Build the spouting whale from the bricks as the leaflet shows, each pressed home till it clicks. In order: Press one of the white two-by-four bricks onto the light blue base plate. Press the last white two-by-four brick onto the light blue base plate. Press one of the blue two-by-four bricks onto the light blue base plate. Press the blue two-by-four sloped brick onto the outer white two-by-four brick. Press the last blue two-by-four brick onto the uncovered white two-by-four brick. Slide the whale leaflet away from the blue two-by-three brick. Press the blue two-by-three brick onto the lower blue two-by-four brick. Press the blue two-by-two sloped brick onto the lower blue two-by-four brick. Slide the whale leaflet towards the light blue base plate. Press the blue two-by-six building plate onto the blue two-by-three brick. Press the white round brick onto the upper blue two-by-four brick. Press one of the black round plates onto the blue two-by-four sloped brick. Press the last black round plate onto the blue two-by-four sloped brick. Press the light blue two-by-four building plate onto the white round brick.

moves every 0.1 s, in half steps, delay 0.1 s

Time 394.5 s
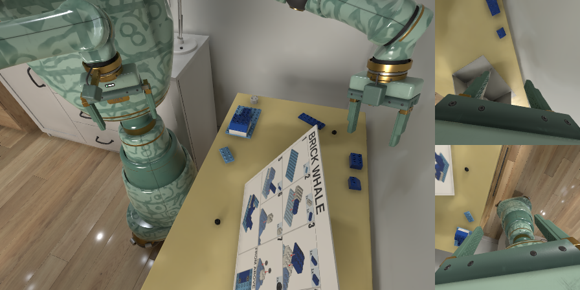C547 R441595360499600501403500475110e379533323 L576604344505596471555473421076e552553429

L546600562521552460500
L542602559524552463500
L539600556525550464500
L536598553524546467500
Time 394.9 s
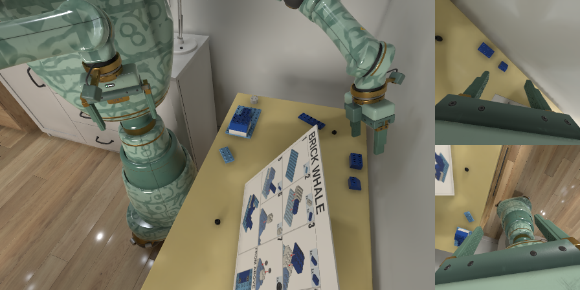C547 R441595360499600501403500475110e379533323 L588628358526594480505478403076e550557436

L527574541519534477500
L517550526514522486500
L514538518510516487500
L511536517511514489500
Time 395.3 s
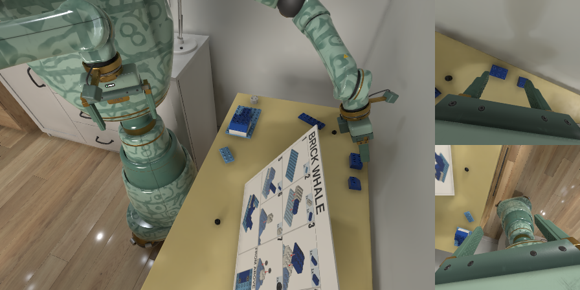C547 R441595360499600501403500475110e379533323 L593642366536592484481490402076e548561436

L511536517509512490500
L510534513508512493500
L506520509505508496500
hold
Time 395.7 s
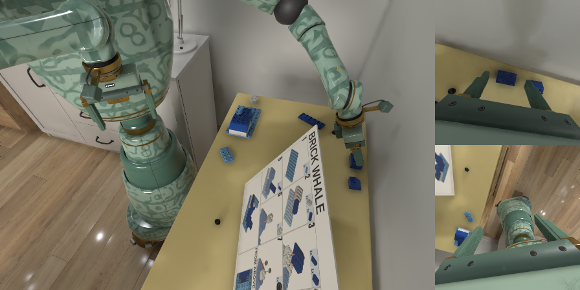C547 R441595360499600501403500475110e379533323 L596650369541590486470499405076e546566435

L498500501
hold
hold
hold
L504506499501498497500
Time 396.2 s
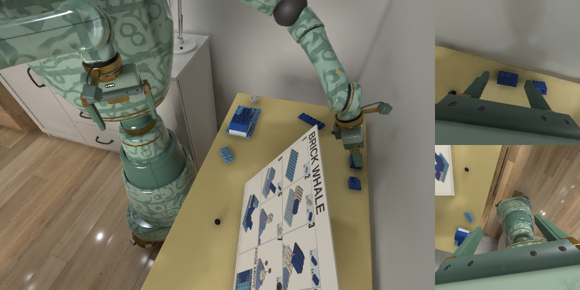C547 R441595360499600501403500475110e379533323 L596651369541590486469500405076e546566435

L507514495501496497500
L505524496500498500500
L499528498
L498522501
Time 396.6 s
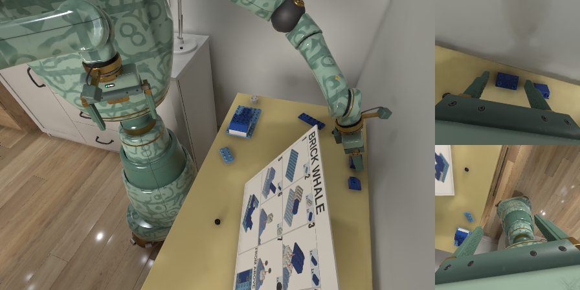C547 R441595360499600501403500475110e379533323 L597655368542590487470500404076e545569432

L498512501500500500460
L501504502500500500460
L500502500500500500460
L500500500500500500460
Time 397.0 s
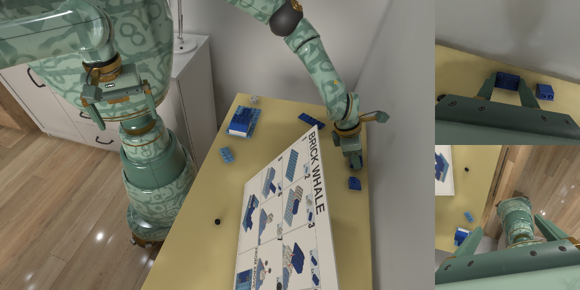C547 R441595360499600501403500475110e379533323 L597658368542590487470500404046e543571431

L498496501500500500490
L498474501500500500490
L493446505500500500490
L475426523
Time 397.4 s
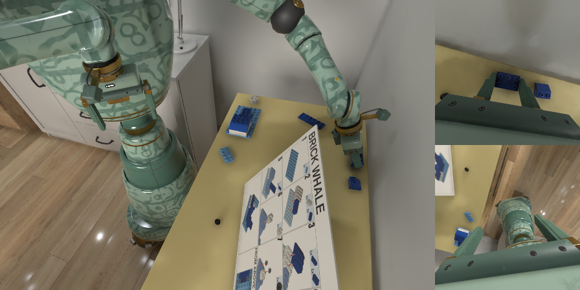C547 R441595360499600501403500475110e379533323 L596654368542590487470500404046e544570432

L450420541
L427444561500502500500
L411474574501504502500
L404494579
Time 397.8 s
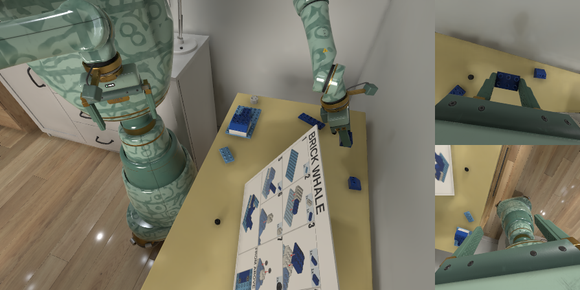C547 R441595360499600501403500475110e379533323 L585640379543589487470500405046e551551443

L404502583501504504500
L403502586
L403502586501502502500
L403502588
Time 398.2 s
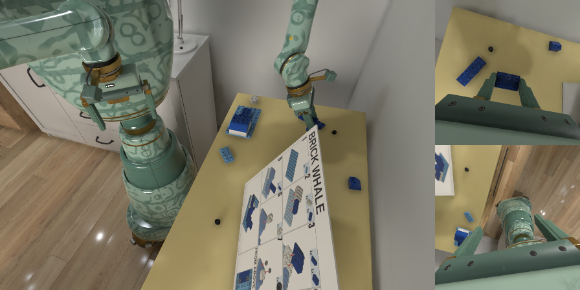C547 R441595360499600501403499475110e379533323 L564640397542590486468500405046e554531444

L407502586501502502500
L407500586
L406500584502502499500
L406502584502502499500
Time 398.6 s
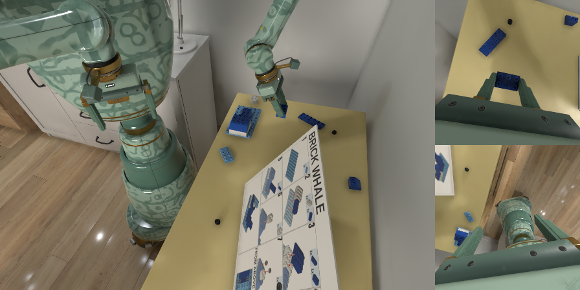C547 R441595360499600501403500475110e379533323 L541640418542590485466500406046e554530444

L410502583
L422504574501502502500
L432510561
L451516545500502500500
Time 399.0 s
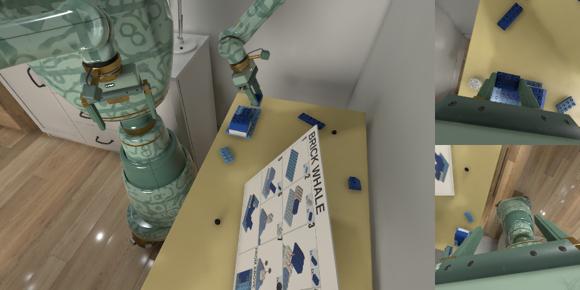C547 R441595360499600501403500475110e379533323 L524641434541590485465500406046e551540451

L470520529
L486514514
L495504504
hold
